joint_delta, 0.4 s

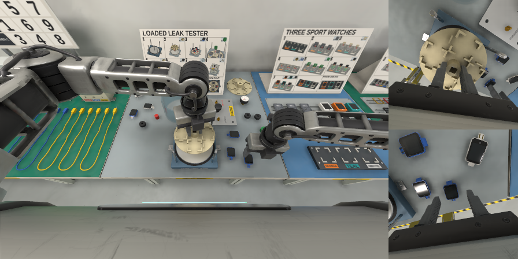R joints 66 64 -100 129 -120 73 76, 291 -229 55, 0 0 -100, -9 -100 0, 57. L joints 79 17 -92 109 -103 88 -73, 343 -1 141, 1 -1 -100, 25 -97 1, 29. Torso joints 468. Base. Head 0 58. Camera 109 0 527, 53 0 -85, 0 -100 0

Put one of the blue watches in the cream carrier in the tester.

R495495499498494498510500 L497502497502495497500471 B500500500
